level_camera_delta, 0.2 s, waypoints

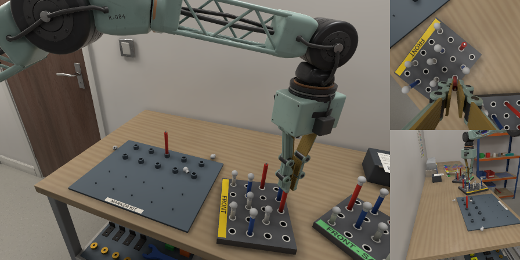R 242 416 482, 0 100 0, 93 0 37, 10. Base. Camera 547, 0 48 87, 100 -1 0

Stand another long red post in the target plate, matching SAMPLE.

R500505500500500500490 B500500500
